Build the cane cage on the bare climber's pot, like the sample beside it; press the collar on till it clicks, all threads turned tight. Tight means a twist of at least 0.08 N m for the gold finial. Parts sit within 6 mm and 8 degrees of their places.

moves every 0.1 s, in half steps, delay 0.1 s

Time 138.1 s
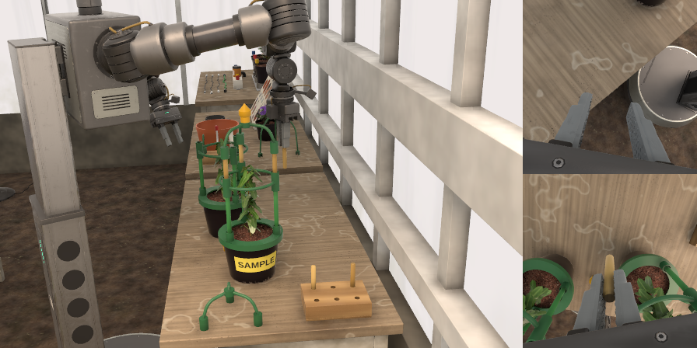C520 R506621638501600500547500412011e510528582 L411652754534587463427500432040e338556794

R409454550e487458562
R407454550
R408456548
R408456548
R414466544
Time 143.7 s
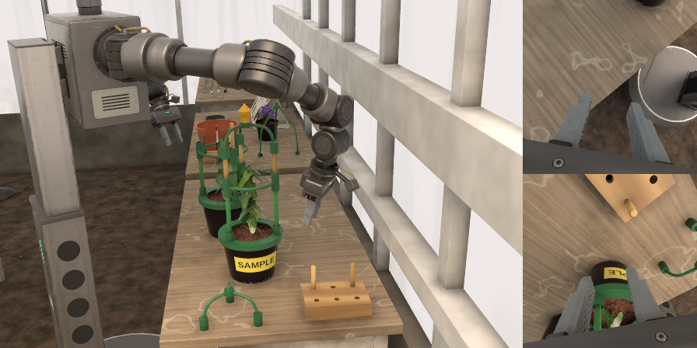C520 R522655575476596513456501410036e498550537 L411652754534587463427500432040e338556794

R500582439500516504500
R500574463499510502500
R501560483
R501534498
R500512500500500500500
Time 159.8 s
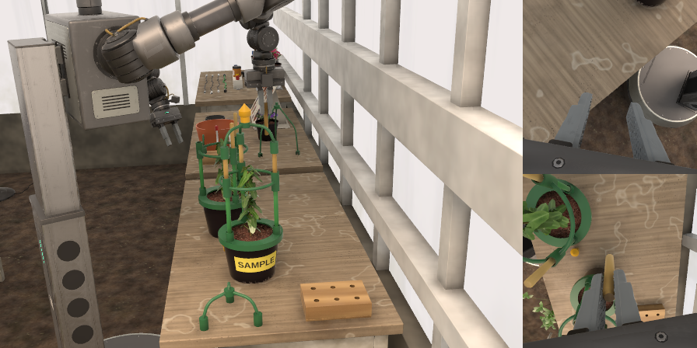C520 R493603662501600500598499521011e503512604 L411652754534587463427500432040e338556794

R385488529499482502500
R385488529499482502500
R385488529499482502500
R385488529499482502500
R385492529500482500500
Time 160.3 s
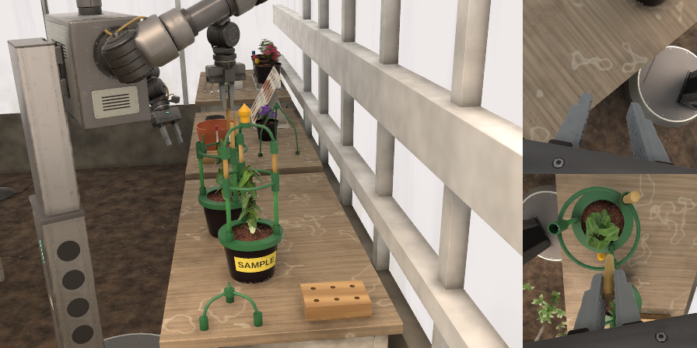C520 R465600669500600500593500536011e497509620 L411652754534587463427500432040e338556794

R393510526500484500500e452494582
R410530523500486500500e458510578
R444544515e475528559
R475548507501496503500e494536534
R496534498
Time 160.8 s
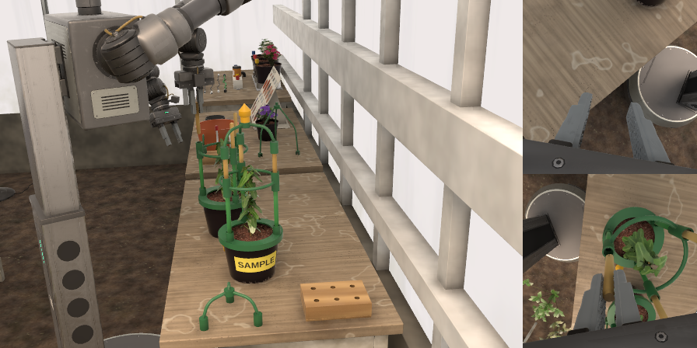C520 R443606675501600499589500546011e486509639 L411652754534587463427500432040e338556794

R502514496
hold
hold
hold
hold
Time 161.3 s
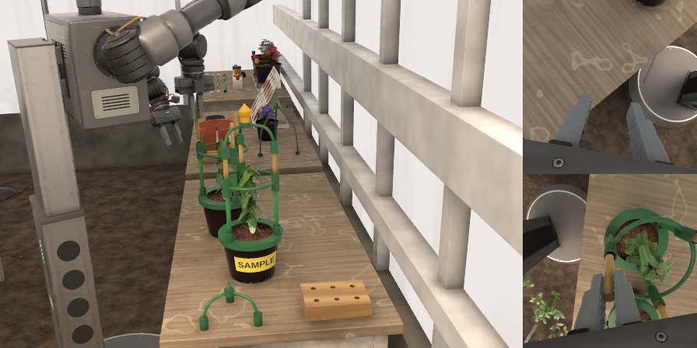C520 R443609675500600500588500547011e487513641 L411652754534587463427500432040e338556794

hold
R503500499
hold
hold
R500500500
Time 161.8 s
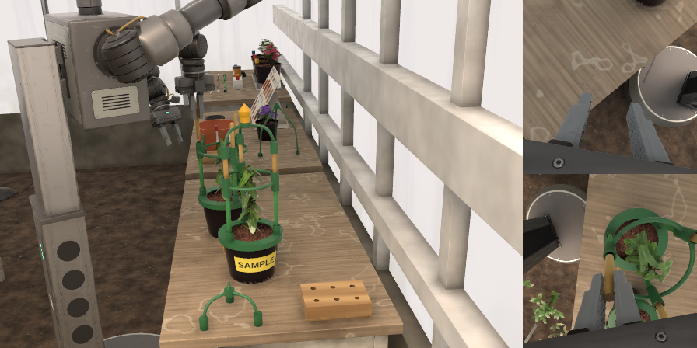C520 R443609675500600500588500547011e487513641 L411652754534587463427500432040e338556794

hold
hold
R501508498498500499500
R501516498496500498500
R501524498496500498500
R500526500
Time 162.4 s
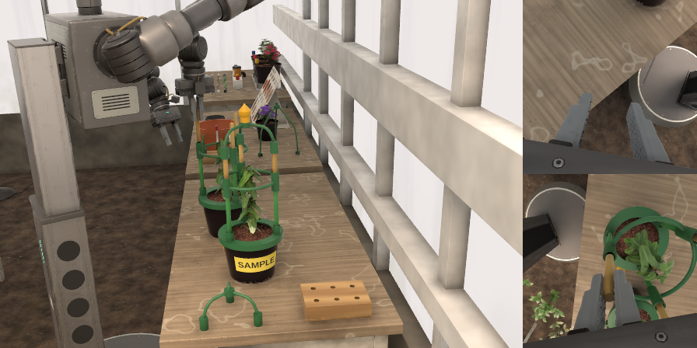C520 R443611675500600498588501547011e487514642 L411652754534587463427500432040e338556794

R500528500
R500528500
R501522498
R501514498500500500519
hold
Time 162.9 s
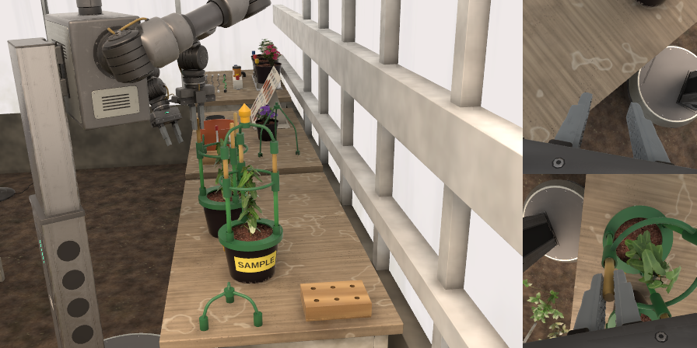C520 R443617675500600498588501547011e487519645 L411652754534587463427500432040e338556794

R500502500
hold
hold
hold
hold
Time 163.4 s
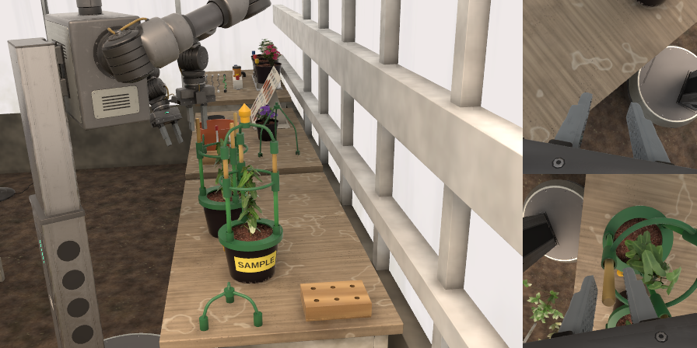C520 R443617675500600498588501547030e487520645 L411652754534587463427500432040e338556794

hold
hold
hold
R500474500 L490500519
R500446500 L476500540
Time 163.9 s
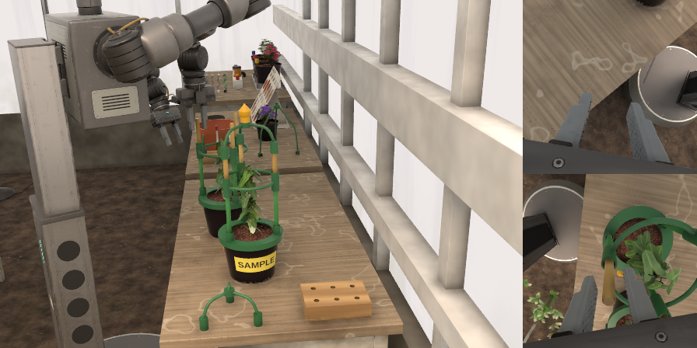C520 R443617675500600498588501547030e487520645 L411652754534587463427500432040e338556794

R504414500 L464498563
R516406498 L459498570
R551436491 L464498563
R589480486 L473500547
R613518479e549514432 L488500528
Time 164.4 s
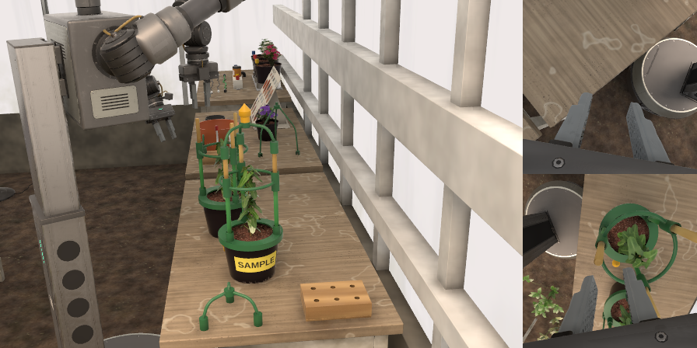C520 R449599674501600498588500547030e487507635 L402651769534586463427500432040e329554792

R618532478e547522435
R613536479
R611534480501500498500
R609534479
R610536477
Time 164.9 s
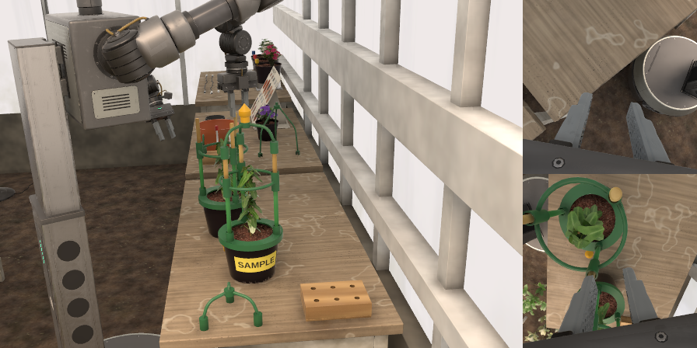C520 R478607669500600498588501547030e499512619 L401651771534587463427500432040e327554792

R609538473
R608540466
R603542457
R594542449503500499500
R586546436e519528441 L498500499
